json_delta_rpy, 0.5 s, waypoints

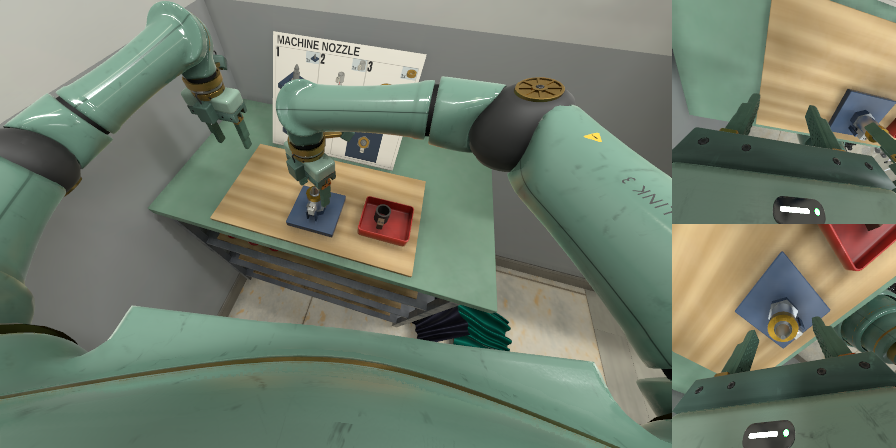R 462 97 115, -1 -1 -100, -68 -73 1, 75. L 558 310 164, 0 0 -100, -19 -98 0, 64. Base. Camera 135 7 547, 48 5 -87, 11 -99 0

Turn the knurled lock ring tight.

{"right": {"position": {"x": -31.5, "y": -40.1, "z": 55.1}, "rotation": {"roll": -0.4, "pitch": -0.3, "yaw": 4.0}}, "left": {"position": {"x": -0.1, "y": 0.0, "z": 0.1}, "rotation": {"roll": 0.1, "pitch": -0.1, "yaw": 0.0}}}
